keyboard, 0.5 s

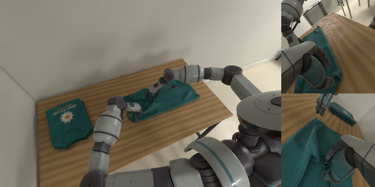R 143 1049 735, 1 100 0, -94 1 -33, 37, tips 21 29 153, 30 86 155, 6 86 154. L -18 993 519, 0 100 1, -91 0 -41, 37, tips 21 -29 153, 30 -86 155, 6 -86 155. Base. Camera 1080, 2 81 59, 100 -3 0

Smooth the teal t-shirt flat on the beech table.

R> x13 thumb 0 7 0 index 0 -8 0 middle 0 -7 0
